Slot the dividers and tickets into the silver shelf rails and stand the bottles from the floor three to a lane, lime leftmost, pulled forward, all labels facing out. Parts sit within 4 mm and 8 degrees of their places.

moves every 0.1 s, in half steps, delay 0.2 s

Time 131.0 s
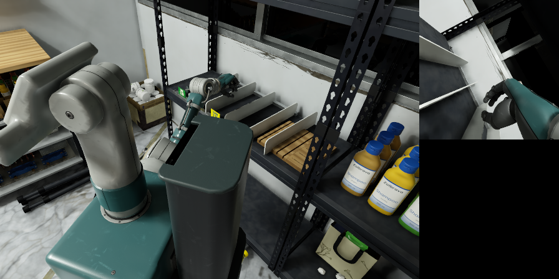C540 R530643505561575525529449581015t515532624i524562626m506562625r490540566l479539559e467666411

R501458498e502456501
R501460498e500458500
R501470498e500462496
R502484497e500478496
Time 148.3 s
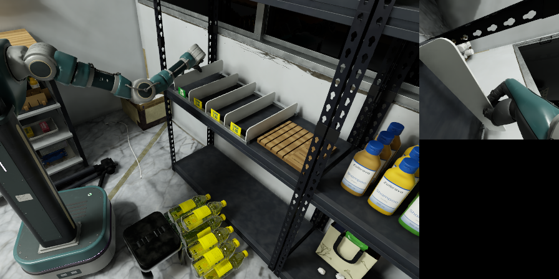C540 R490654580543579544440488579000t514539624i524551626m506554625r490543556l478542551e433634482

R497504498
R498506499
R498508499
R498508496
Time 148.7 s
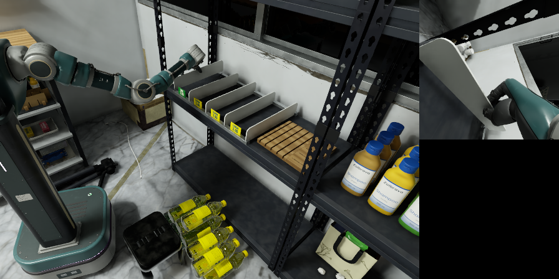C540 R490655580543579544441488580000t514539624i524552626m506554625r490543556l478542551e432634482

R496506495
R494504494501500498500
R496504495
R498504496500500500500
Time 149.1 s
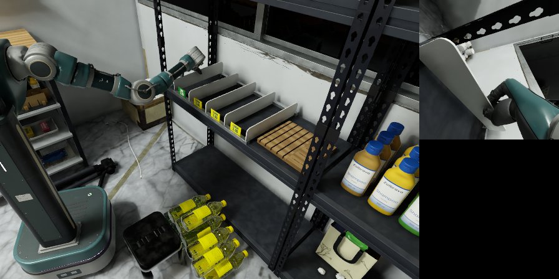C540 R490657579543579544441488580000t514539624i524551626m506554625r490543556l478542551e432636481

R497502498499500502500
R496502500
R498500499
R500500496499500502500
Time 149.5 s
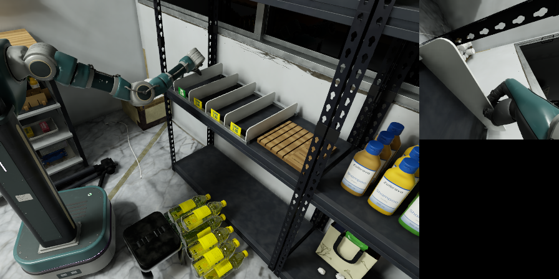C540 R490659579543579543441488580000t514539624i524551626m506554625r490543556l478542551e431636481

R500500496
R499500497
R498502499
R498506499499500502500
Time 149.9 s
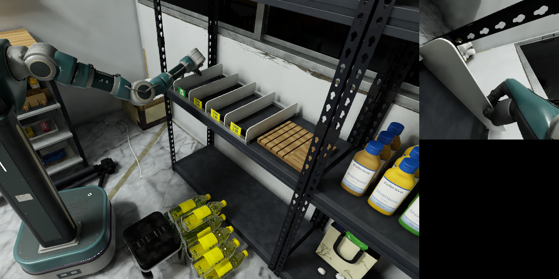C540 R490660579542580543441488580000t514539624i524551626m506554625r490543556l478542551e431635482

R498508499
R499504497499500502500
hold
Rt503515495i498489495
